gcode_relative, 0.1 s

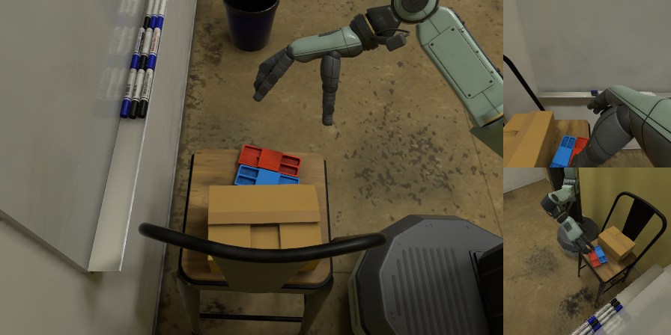R 562 -232 845, 26 50 -83, 94 -34 9, 115, tips 19 -13 148, 27 125 149, 5 126 150, -16 126 145. Camera 649 228 1438, -1 -48 -88, -100 -2 2

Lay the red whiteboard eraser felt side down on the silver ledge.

G91 G1 X5.7 Y-0.4 Z-3.5 A0.7 B-0.2 C3.4 S115.2
